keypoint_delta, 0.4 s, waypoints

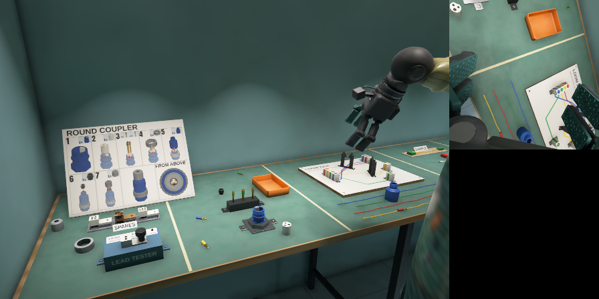R 368 226 819, -34 85 41, 30 -32 90, 112. Camera 496, -1 31 95, 100 2 0

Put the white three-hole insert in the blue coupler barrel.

R385594495490482439449526459
